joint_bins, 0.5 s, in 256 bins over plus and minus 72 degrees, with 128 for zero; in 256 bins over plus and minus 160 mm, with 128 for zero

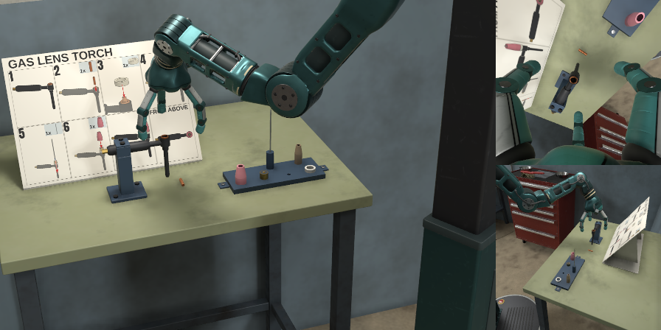R joints -18 29 84 -30 -80 -136, 590 105 1023, 8 0 -100, -87 48 -7, 126, tips 0 -73 152, 60 35 152, -62 36 153. Torso joints 823. Base. Camera -682 1144 1771, 62 -63 -46, -72 -70 -2

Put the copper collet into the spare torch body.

127 117 140 125 132 130 189 128 133 128 122 124 128 133 125 128 128 128 128 128
